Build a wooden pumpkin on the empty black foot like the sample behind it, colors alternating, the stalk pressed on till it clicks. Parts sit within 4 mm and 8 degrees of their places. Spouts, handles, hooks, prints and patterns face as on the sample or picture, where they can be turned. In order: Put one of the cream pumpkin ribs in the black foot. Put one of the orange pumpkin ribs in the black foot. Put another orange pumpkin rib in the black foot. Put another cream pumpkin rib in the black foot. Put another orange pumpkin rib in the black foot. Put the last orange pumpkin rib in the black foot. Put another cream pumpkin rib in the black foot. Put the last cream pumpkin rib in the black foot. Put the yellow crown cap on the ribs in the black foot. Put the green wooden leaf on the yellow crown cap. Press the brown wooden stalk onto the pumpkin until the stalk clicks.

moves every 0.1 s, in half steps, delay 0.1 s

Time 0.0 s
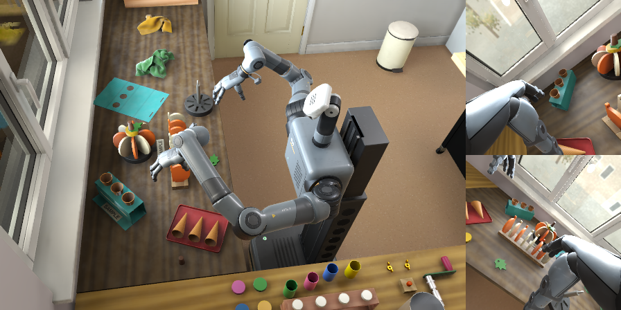C551 R503805578500600500401500483096t517487622i529606624m506607625r482607621e586811618 L449806481500600500598500517096t517513622i529394623m506393625r482393621e521779411

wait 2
Rr501490501
Rr504458495
Rr505437468
Rr503450449
Rr501479455
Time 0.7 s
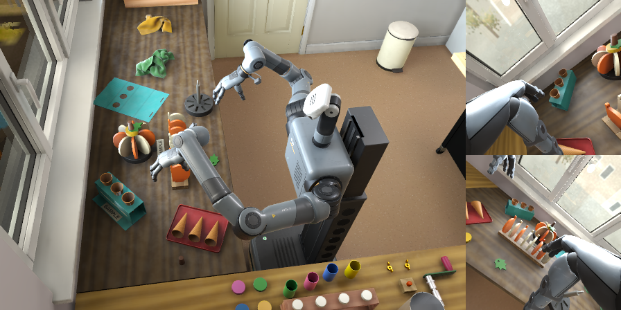C551 R503805578500600500401500483096t517487622i529606624m506607625r487550602e586811618 L449806481500600500598500517096t517513622i529394623m506393625r482393621e521779411

hold
Rr500500492
hold
Rt500506502i499494501m500494500 L502498492
